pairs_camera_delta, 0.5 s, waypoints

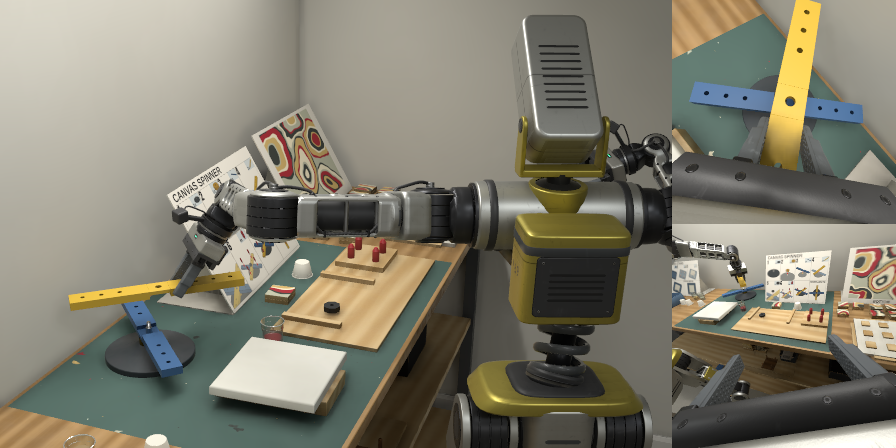R 522 -99 1989, -94 32 10, -6 -45 89, 110. L -315 124 1741, -55 83 10, -35 -33 88, 39. Base. Camera 877, 1 -94 -35

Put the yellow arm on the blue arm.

R: position x=+0 y=+0 z=+0 | L: position x=-24 y=+48 z=+11 rotation rx=+0.3 ry=-5.0 rz=-1.2 grip=-39 | base forward=+0 left=+0 turn_left=+0.0
